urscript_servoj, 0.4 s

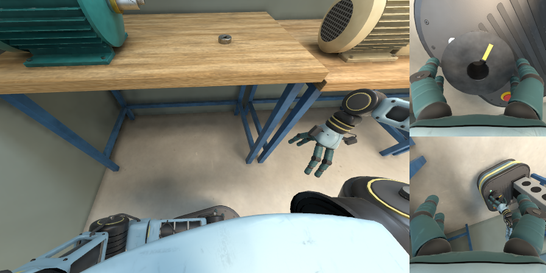R joints 61 115 -77 121 113 -80 -155, 252 -421 611, -16 32 -93, -90 35 27, 112, tips 19 -73 127, 19 73 127, -19 73 127, -19 -73 127. L joints 23 6 -104 91 21 -80 60, 122 -57 306, 0 -1 -100, -74 67 0, 112, tips 19 72 128, 19 -72 127, -19 -73 127, -19 71 128. Torso joints 372. Base. Head -14 55. Camera 121 -20 1061, 55 -14 -82, -25 -97 0
servoj([1.0621, 2.0045, -1.3437, 2.1058, 1.9802, -1.3969, -2.7037]) # right
rq_move(0) # right
set_thumb([0.019, -0.073, 0.127]) # right
set_index([0.019, 0.073, 0.127]) # right
set_middle([-0.019, 0.073, 0.127]) # right
set_ring([-0.019, -0.073, 0.127]) # right
servoj([0.3991, 0.1032, -1.8197, 1.5916, 0.3644, -1.3932, 1.0386]) # left
rq_move(0) # left
set_thumb([0.019, 0.072, 0.128]) # left
set_index([0.019, -0.072, 0.127]) # left
set_middle([-0.019, -0.073, 0.127]) # left
set_ring([-0.019, 0.071, 0.128]) # left
set_torso([0.372])
set_base([0.000, 0.000, 0.0000])
set_head([-0.2496, 0.9597])

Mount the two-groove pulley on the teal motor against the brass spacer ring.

set_middle([-0.019, 0.074, 0.127]) # right
rq_move(19) # left
set_thumb([0.019, 0.066, 0.131]) # left
set_index([0.019, -0.060, 0.131]) # left
set_middle([-0.019, -0.059, 0.131]) # left
set_ring([-0.019, 0.061, 0.132]) # left
set_base([0.000, 0.000, -0.0001])
